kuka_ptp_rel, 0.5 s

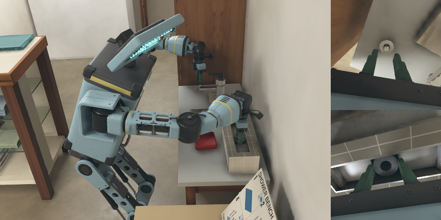R joints 107 2 -83 56 -100 91 -135, 595 -3 87, 0 0 -100, 15 -99 0, 52. L joints 133 97 -115 101 -93 84 -152, 355 589 79, 0 0 -100, 39 -92 0, 34. Torso joints 426. Base. Camera 545 -1333 1087, -18 83 -53, 98 17 -7

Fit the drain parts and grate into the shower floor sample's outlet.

R: PTP_REL {A1 -1.19, A2 -0.37, A3 -0.64, A4 -1.07, A5 -0.58, A6 -1.33, A7 -0.58}
R: GRIP(42.6)
L: PTP_REL {A1 -0.04, A2 -0.34, A3 -0.10, A4 -0.33, A5 0.14, A6 -0.10, A7 -0.02}
